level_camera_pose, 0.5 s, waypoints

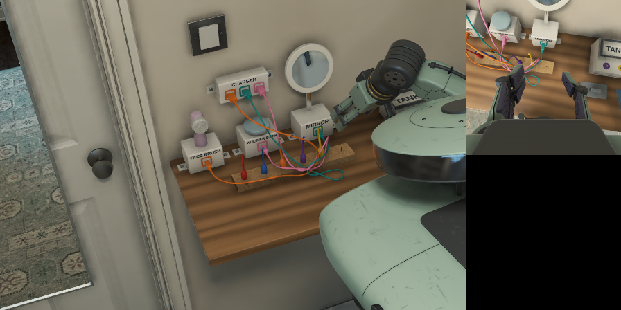R 192 841 1149, -26 81 52, 90 0 45, 70. Base. Camera 1012, -6 63 78, 100 9 0
R548710537474581552590500545070 B500500500

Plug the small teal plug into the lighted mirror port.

hold
